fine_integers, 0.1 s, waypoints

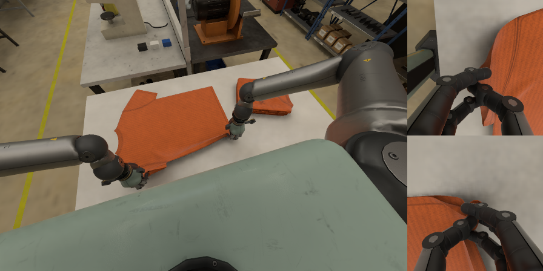R 399 -274 49, 1 0 -100, -100 0 -1, 0, tips 0 -6 143, 23 -10 140, 0 11 148, -23 -9 141. L 289 222 100, 1 -1 -100, 100 1 1, 0, tips 0 -1 140, 23 12 139, 0 -15 149, -23 12 140. Base. Camera 114 -18 740, 42 -13 -90, -29 -96 0
39891,-27420,4914,-22218,22130,-128,0,0,-588,14280,2303,-979,14010,0,1052,14815,-2303,-938,14123,28887,22210,10018,22076,22188,-1,0,0,-144,14048,2303,1240,13948,0,-1510,14880,-2303,1215,14006,0,0,0

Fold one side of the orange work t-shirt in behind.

41347,-27440,6314,-22208,22140,-119,99,0,1503,12941,2303,-1007,13938,0,-1187,13846,-2303,-1211,13897,33006,22014,14018,22235,22059,9,0,0,-1773,12903,2303,1241,13941,0,698,13956,-2303,1226,13989,-9,21,5
